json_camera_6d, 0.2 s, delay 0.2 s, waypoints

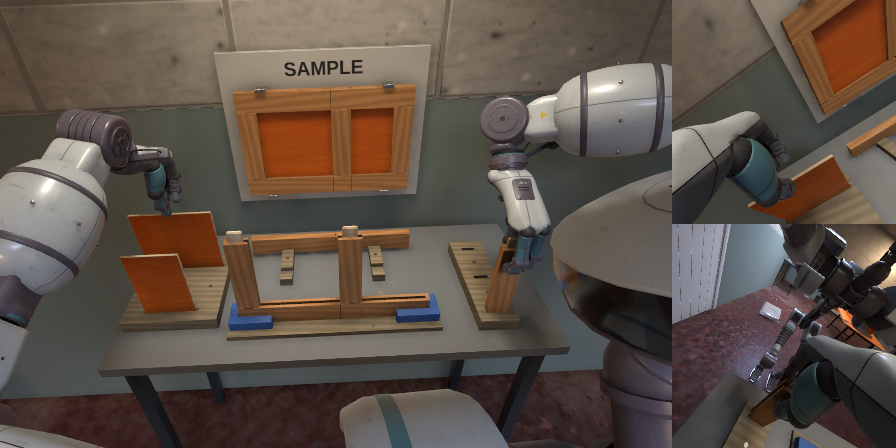R 338 64 796, 2 81 59, 4 59 -81, 15, tips 22 39 153, 30 75 154, 6 74 155. L -360 -48 902, 3 75 66, 4 66 -75, 25, tips 21 -35 153, 30 -81 155, 6 -81 154. Base. Camera 705, -3 -81 -59
{"right": {"position": [0.338, 0.064, 0.796], "rotation": [0.999, -0.042, 0.016, 0.038, 0.588, -0.808], "gripper": 0.015, "thumb": [0.022, 0.039, 0.153], "index": [0.030, 0.075, 0.154], "middle": [0.006, 0.074, 0.155]}, "left": {"position": [-0.360, -0.048, 0.902], "rotation": [0.999, -0.046, 0.008, 0.036, 0.658, -0.753], "gripper": 0.025, "thumb": [0.021, -0.035, 0.153], "index": [0.030, -0.081, 0.155], "middle": [0.006, -0.081, 0.154]}, "base": [0.000, 0.000, 0.000]}

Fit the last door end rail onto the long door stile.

{"right": {"position": [0.338, 0.056, 0.790], "rotation": [0.999, -0.042, 0.020, 0.041, 0.589, -0.807], "gripper": 0.001, "thumb": [0.023, 0.053, 0.149], "index": [0.029, 0.067, 0.151], "middle": [0.006, 0.068, 0.153]}, "left": {"position": [-0.360, -0.048, 0.902], "rotation": [0.999, -0.047, 0.009, 0.037, 0.651, -0.759], "gripper": 0.025, "thumb": [0.021, -0.035, 0.153], "index": [0.030, -0.080, 0.155], "middle": [0.006, -0.081, 0.154]}, "base": [0.000, 0.000, 0.000]}
